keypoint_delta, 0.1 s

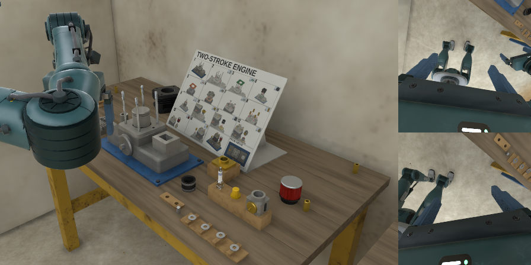R -252 357 703, -1 100 0, 100 1 -1, 110. L -482 112 842, 0 100 0, 86 0 -51, 110. Base. Camera 619, 0 46 89, 100 0 0

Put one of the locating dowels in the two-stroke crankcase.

R501501501500499499500499499 L501500501500501500500501500 B517494492
